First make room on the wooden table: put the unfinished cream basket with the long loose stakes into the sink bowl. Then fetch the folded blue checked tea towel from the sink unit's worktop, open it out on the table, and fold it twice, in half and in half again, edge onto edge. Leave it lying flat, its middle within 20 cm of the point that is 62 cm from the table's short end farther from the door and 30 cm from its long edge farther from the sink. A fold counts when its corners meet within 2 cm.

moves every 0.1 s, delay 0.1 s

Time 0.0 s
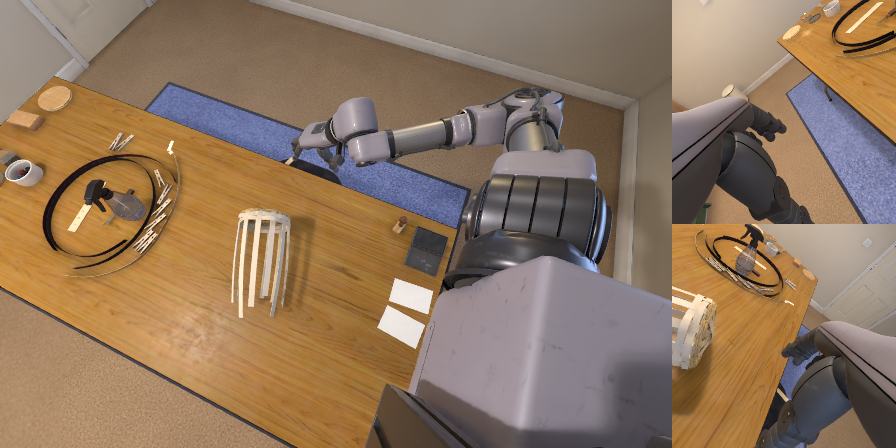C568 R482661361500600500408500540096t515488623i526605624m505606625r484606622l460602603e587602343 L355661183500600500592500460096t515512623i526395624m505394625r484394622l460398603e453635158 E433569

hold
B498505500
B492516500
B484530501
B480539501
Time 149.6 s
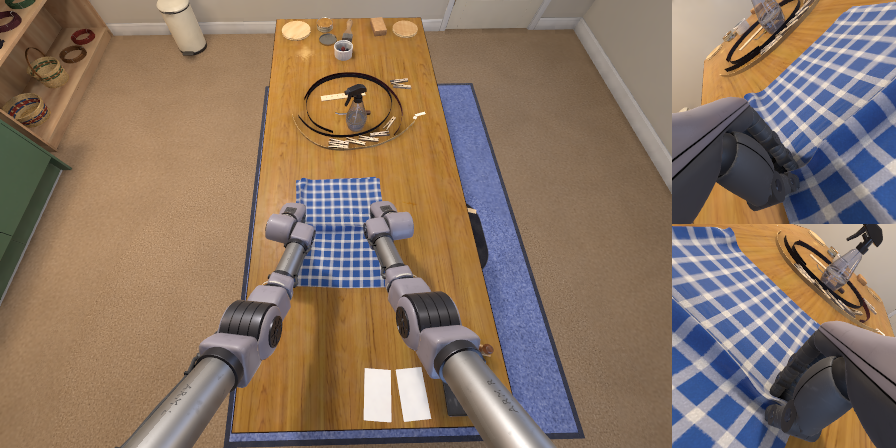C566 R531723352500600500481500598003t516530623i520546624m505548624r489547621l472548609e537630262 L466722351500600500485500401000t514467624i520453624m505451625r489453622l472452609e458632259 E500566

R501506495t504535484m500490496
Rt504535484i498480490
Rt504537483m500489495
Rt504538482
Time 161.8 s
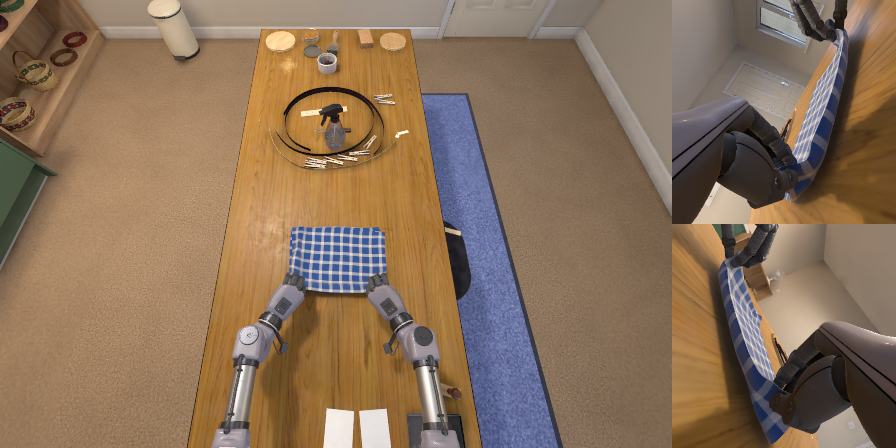C566 R527716296500572570429451551007t516536622i521557625m505558625r488561623l469561610e546649182 L466716297500572570429549450006t515464622i521444625m505441625r488441622l469439611e445649183 E500566

Rt499491501i501510500m500508500r499506499l498508499 Lt500510501i501490499m500492500r499492499
Rt500497500i500502500 Lt500503500m500498500
Rm500499500
hold
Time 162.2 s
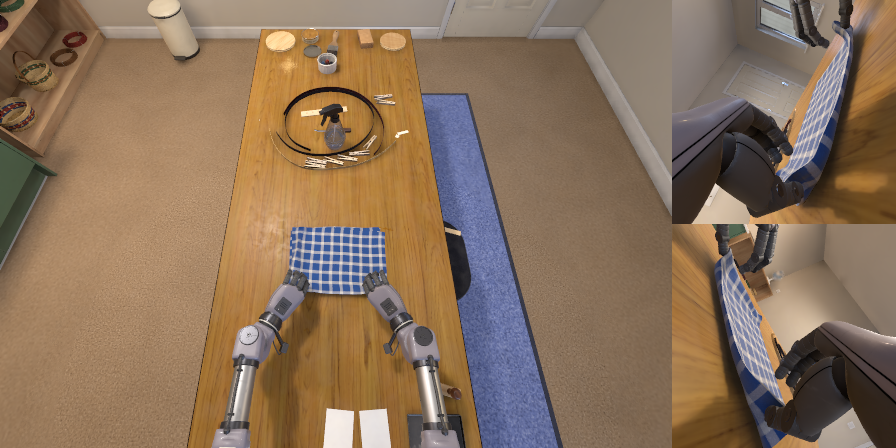C566 R527716296500572570429451551032t515524624i523570625m505570625r487569622l467571609e546649182 L466716297500572570429549450031t515476624i523430625m505430625r487432621l467430609e445649183 E500566

hold
Li500501501
hold
hold
L501500499
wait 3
R503497499499500500500i500501500m500501500r500501500 L498497499499500499500t500501500i500499500m500499500r500499500l500499500
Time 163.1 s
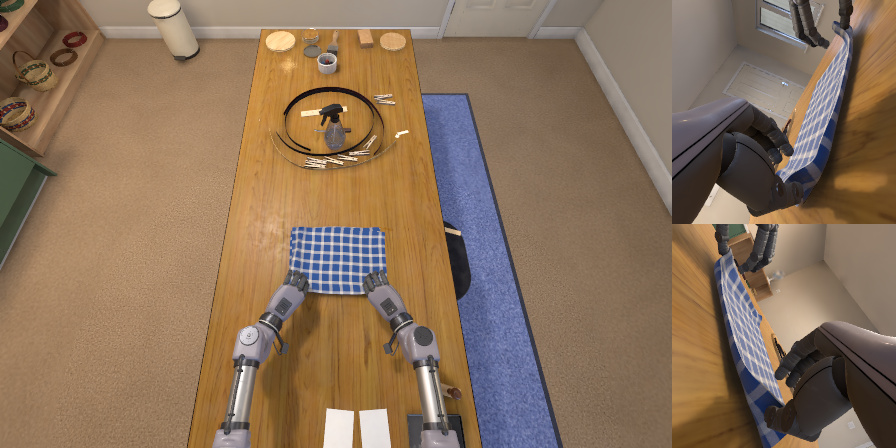C566 R527716296500572569429451551031t515524624i522569625m505570625r487570622l467571609e546649182 L466716296500572570429549450030t515476624i522431626m505431625r487430621l467430609e445649183 E500566

R506494497498501500500 L494493498498500499500
R511490496496501501500 L489489496496499500500
R516487495495501501500 L484484496494499499500
R524487498495501500500 L479479500491497498500
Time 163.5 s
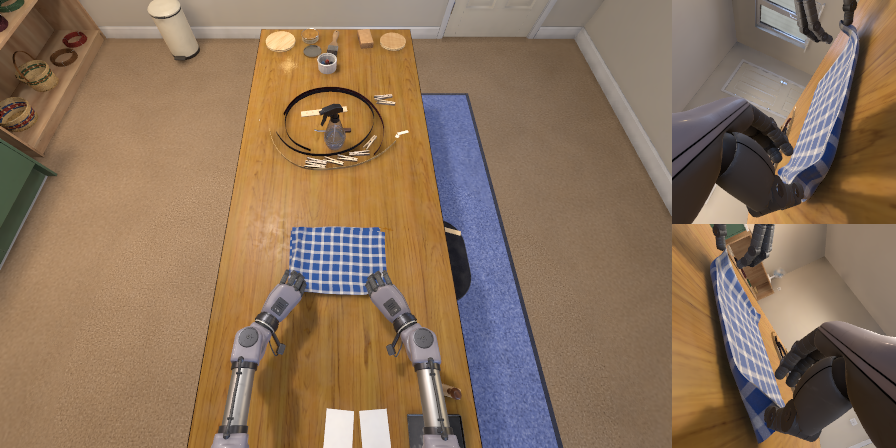C566 R530713295500574567430452553032t515524624i523570625m505570625r487571622l467571609e546648180 L463713295500574567429548448032t515477624i523430626m505430625r487430621l467429609e445648181 E500566

R530489502496500500500 L472477505489496498500
R536492508498500500500 L469476512488495497500
R540495511 L465474517486494497500
R543497513499500499500 L463473519485493497500
